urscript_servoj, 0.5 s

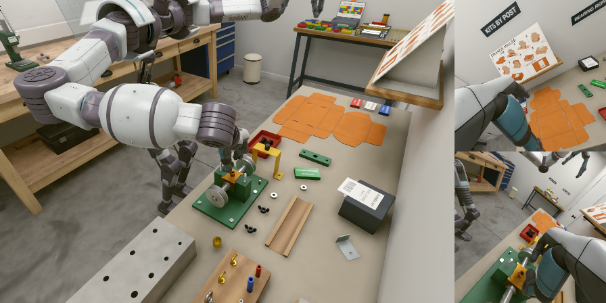R joints 97 74 -76 88 125 -77 -80, 654 -466 139, 4 5 -100, 5 100 5, 8, tips 25 37 132, 27 77 133, 9 54 90. L joints 110 43 -48 115 68 -112 57, 659 164 462, 0 0 -100, -100 0 0, 119, tips 22 14 152, 30 -130 154, 6 -130 154. Torso joints 480. Base. Camera 875 -1007 656, -32 71 -63, 91 42 0
servoj([1.6997, 1.2880, -1.3294, 1.5285, 2.1740, -1.3416, -1.3923]) # right
rq_move(238) # right
set_thumb([0.025, 0.037, 0.132]) # right
set_index([0.027, 0.077, 0.133]) # right
set_middle([0.009, 0.054, 0.090]) # right
servoj([1.9212, 0.7432, -0.8360, 1.9990, 1.1863, -1.9473, 0.9962]) # left
rq_move(0) # left
set_thumb([0.022, 0.014, 0.152]) # left
set_index([0.030, -0.130, 0.154]) # left
set_middle([0.006, -0.130, 0.154]) # left
set_torso([0.480])
set_base([0.000, 0.000, 0.0000])

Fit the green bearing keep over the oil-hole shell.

servoj([1.7087, 1.2873, -1.3189, 1.5294, 2.1740, -1.3587, -1.3774]) # right
rq_move(226) # right
set_thumb([0.024, 0.033, 0.136]) # right
set_index([0.026, 0.085, 0.139]) # right
set_middle([0.009, 0.054, 0.096]) # right
set_base([0.000, 0.000, -0.0003])
